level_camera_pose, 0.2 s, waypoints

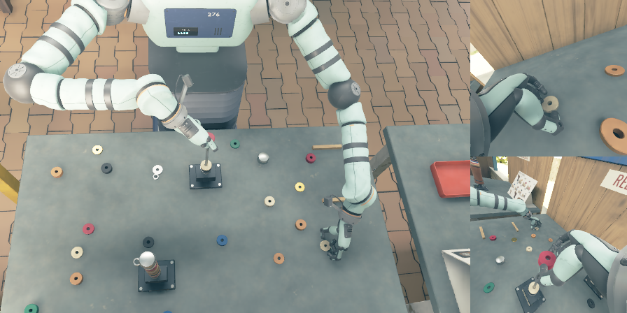R 20 889 471, 38 88 27, 58 0 -81, 16, tips 14 19 91, 14 58 92, 5 38 52. L 377 1140 260, -45 88 -12, -26 0 97, 26, tips 13 -13 90, 13 -66 92, 5 -36 62. Base. Camera 1142, 9 90 43, 100 -10 0
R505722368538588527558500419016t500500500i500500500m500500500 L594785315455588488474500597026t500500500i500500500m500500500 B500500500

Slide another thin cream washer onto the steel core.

R505732368538588527558500419002t500506497i501493497m500500501 L594786315454588488475500597021t500496500i500505500m499500500 B501499500
